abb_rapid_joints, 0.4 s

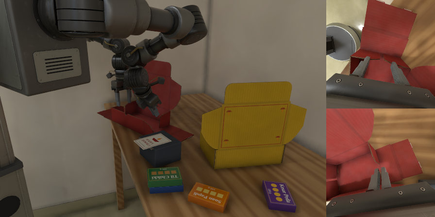R joints 87 9 -122 118 -73 -49 34, 484 -109 103, 55 2 -84, -17 -97 -14, 7. L joints 84 17 -108 83 -69 -3 60, 546 155 82, 1 -1 -100, 100 -9 1, 60. Torso joints 792. Base. Camera -267 -739 475, 74 58 -34, 62 -79 0
T_ROB_R: MoveAbsJ [87.3,8.9,-121.7,117.8,-72.7,-48.8,34.1], vmax, fine, tool0;
T_ROB_R: g_MoveTo 6.6;
T_ROB_L: MoveAbsJ [84.0,17.5,-108.0,82.8,-69.1,-3.5,60.5], vmax, fine, tool0;
T_ROB_L: g_MoveTo 60.1;
Set_torso [791.6];
Set_base [0.0,0.0,0.0];

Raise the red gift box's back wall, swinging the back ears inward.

T_ROB_R: MoveAbsJ [84.6,26.9,-113.6,127.0,-57.4,-34.9,28.4], vmax, fine, tool0;
T_ROB_R: g_MoveTo 0.2;
T_ROB_L: MoveAbsJ [83.1,17.0,-108.6,80.8,-68.4,-2.8,59.0], vmax, fine, tool0;
T_ROB_L: g_MoveTo 62.2;
Set_torso [790.5];
